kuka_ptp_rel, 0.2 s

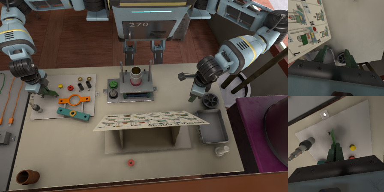R joints 121 93 -113 107 -95 75 -67, 360 -539 51, 0 0 -100, -99 15 0, 3. L joints 126 42 -106 112 96 -80 -46, 459 183 143, 0 0 -100, -91 42 0, 54. Torso joints 429. Base. Camera 808 -98 866, -44 6 -90, 7 100 4

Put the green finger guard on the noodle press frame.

R: PTP_REL {A1 1.01, A2 0.84, A3 2.75, A4 2.23, A5 0.55, A6 3.84, A7 0.92}
R: GRIP(0.0)
L: PTP_REL {A1 -0.01, A2 -0.02, A3 0.00, A4 -0.05, A5 0.01, A6 0.00, A7 -0.03}
